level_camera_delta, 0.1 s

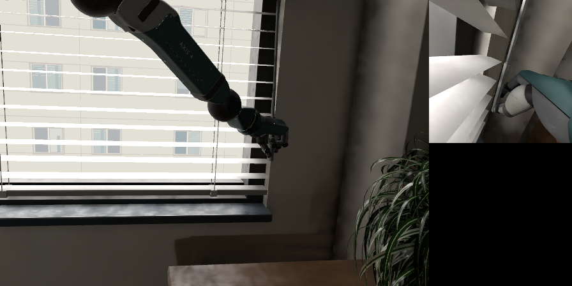R 167 236 1023, 17 83 54, 94 -29 15, 0, tips 9 36 125, 18 57 126, 7 45 70. Camera 1166, 1 21 98, 100 -6 0

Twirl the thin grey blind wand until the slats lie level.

R500500500500500500500t509508497i498492497m500500499
